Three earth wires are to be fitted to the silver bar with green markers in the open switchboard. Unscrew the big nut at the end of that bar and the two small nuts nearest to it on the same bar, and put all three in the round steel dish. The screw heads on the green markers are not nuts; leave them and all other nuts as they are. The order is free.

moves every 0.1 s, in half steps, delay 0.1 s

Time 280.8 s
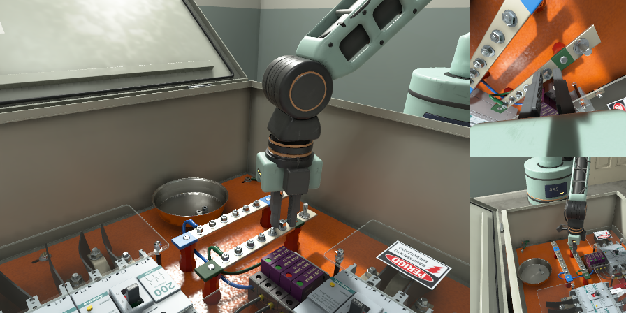C522 R523581361500600500600500509016e593462384

R502500499500506500500
R500498500500456500500
R502498499500408500500
R502498499500372500500
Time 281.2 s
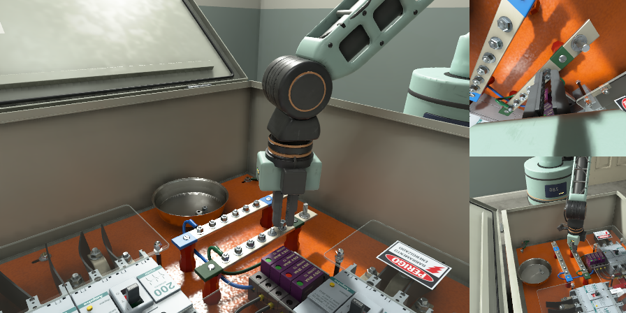C522 R523581361500600500598500521010e592462385

R502498499500356500497
R502498499500350500497
R502498499500348500500
R502498499500348500500
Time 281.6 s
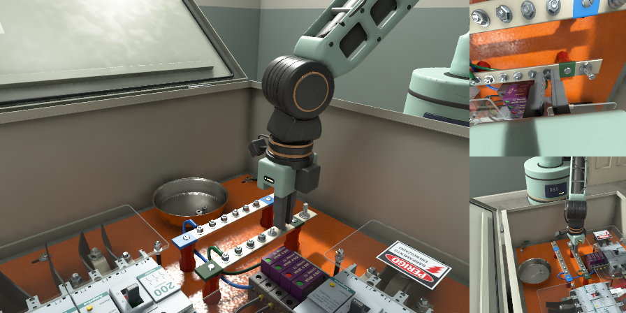C522 R523581361500600501554500584009e588459390

R502498499499348498500e471488538
R502498499499348498500
R502498499499348498500
R502498499500348500500
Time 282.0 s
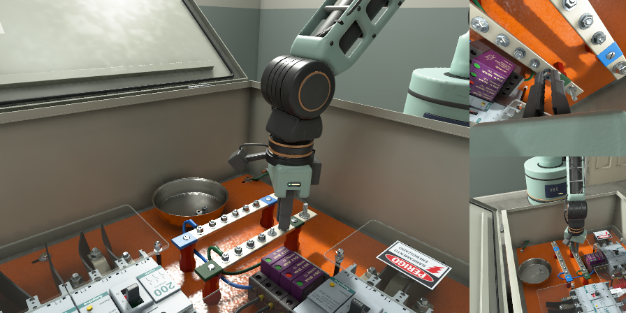C522 R523581361500600500475499597009e583457396

R502498499500350500500
R502498499499348498500
R502498499499348498500
R502498499499348498500
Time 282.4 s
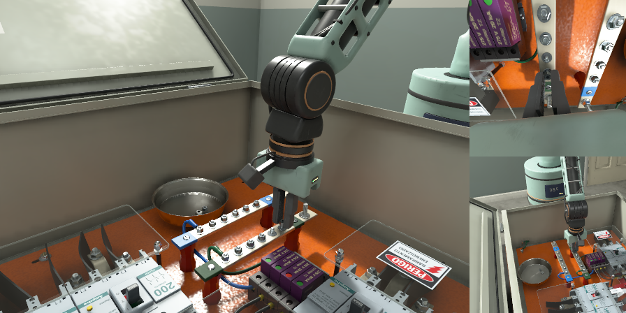C522 R523581361500600500412500548009e578457403

R502498499500348500500
R502498499500350500500
R502498499500350500500
R502498499499348498500
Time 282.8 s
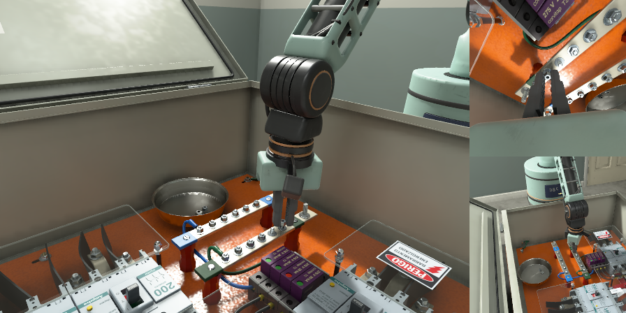C522 R523581361500600500405500469009e574457409

R502498499499354498500
R502498499499386498500
R502498499500424500507
hold
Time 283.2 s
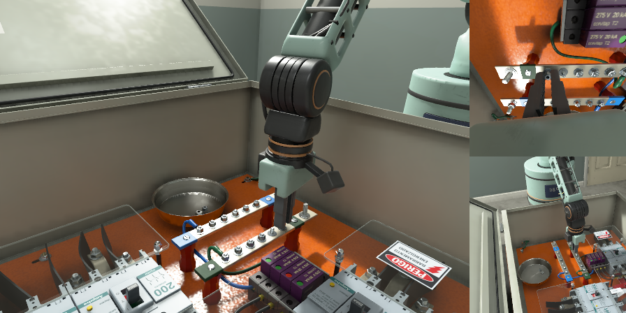C522 R523581361500600500445500416009e570459415

R502498499500484500500
hold
hold
hold
